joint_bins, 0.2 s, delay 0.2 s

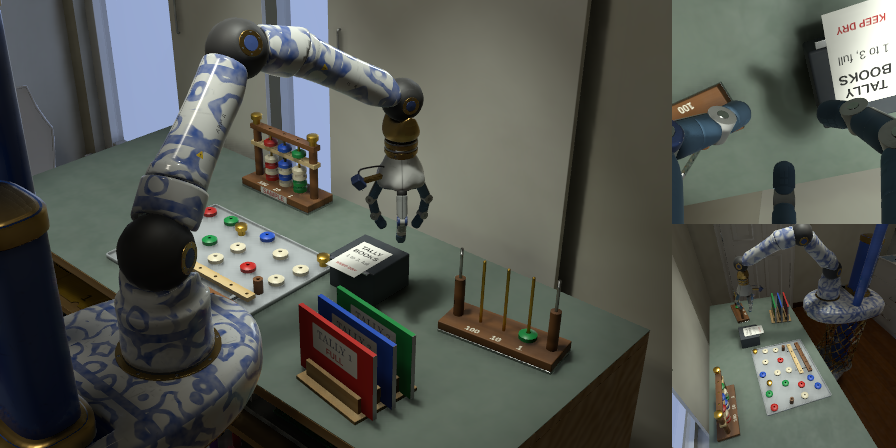R joints -25 44 -40 87 32 59 -67, 583 -11 184, 1 0 -100, 71 70 1, 55, tips 0 -35 146, 30 17 146, -31 18 147. Torso joints 571. Base. Camera -578 -989 1029, 62 61 -49, 70 -72 -1

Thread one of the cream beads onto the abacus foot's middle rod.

108 133 130 132 132 121 164 98 128 128 128 128 128 128 128 128 128 128 128 128 128
